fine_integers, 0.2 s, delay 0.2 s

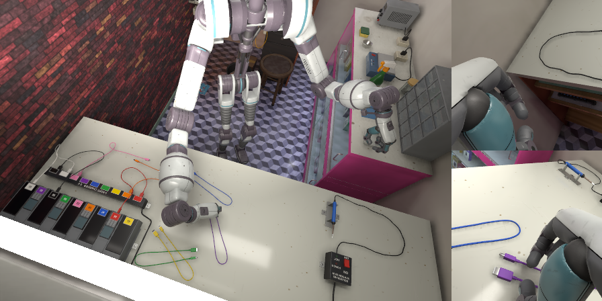R 736 -359 40, -11 0 -99, 9 100 -1, 10, tips 24 37 133, 26 79 135, 9 54 93. L 622 482 201, 0 1 -100, -94 -35 0, 2, tips 24 -42 133, 27 -75 135, 9 -54 93. Base. Camera 1010 -382 1102, -48 15 -86, 22 97 5
73642,-35854,3978,-1327,-30296,75,955,2430,3680,13325,2619,7927,13538,886,5424,9264,62162,48237,20141,-25675,17914,123,238,2389,-4167,13291,2691,-7491,13546,897,-5400,9280,0,0,0

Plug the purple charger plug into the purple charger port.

73817,-35564,3724,-1074,-30317,95,930,2437,3674,13320,2603,7867,13504,887,5424,9274,62119,48186,20209,-25670,17915,94,255,2381,-4153,13294,2615,-7490,13485,896,-5399,9337,1,-10,3
